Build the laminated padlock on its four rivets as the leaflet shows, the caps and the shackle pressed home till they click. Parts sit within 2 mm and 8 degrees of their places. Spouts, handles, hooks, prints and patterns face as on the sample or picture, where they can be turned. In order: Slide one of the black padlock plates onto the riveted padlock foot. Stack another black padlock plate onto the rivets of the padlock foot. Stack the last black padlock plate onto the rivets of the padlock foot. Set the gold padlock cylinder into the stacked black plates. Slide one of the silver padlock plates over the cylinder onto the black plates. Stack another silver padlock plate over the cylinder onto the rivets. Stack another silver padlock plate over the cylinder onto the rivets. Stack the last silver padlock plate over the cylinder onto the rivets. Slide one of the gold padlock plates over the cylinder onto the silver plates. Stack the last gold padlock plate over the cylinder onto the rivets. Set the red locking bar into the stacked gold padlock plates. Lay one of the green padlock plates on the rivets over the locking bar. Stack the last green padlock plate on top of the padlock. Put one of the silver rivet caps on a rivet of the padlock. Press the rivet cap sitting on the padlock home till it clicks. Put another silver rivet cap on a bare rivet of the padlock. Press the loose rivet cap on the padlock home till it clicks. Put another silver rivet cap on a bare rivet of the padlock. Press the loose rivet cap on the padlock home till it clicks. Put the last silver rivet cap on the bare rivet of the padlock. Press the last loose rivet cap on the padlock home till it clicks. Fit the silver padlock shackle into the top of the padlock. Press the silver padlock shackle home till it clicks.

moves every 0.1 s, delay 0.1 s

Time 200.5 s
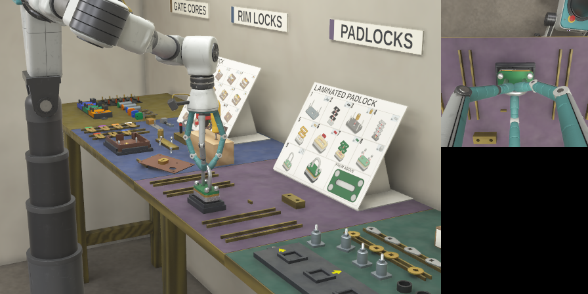C516 R488632677501600500506500600005t500494698i505501698m487507700e438532605

R498505501i489497496
R499504501
hold
R499498501
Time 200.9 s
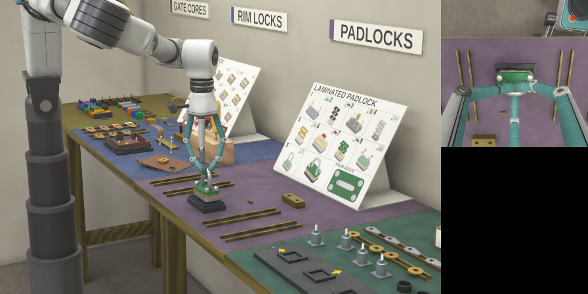C516 R487634677501600500506500600004t500494698i505502698m488507700e438532605

hold
Rm514488494
hold
hold
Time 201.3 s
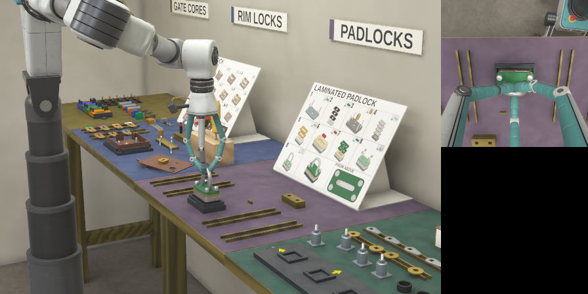C516 R487634677501600500506500600004t500494698i505502698m487507700e438532605

hold
R499500501
R499501501
Ri491496496m516491494
hold
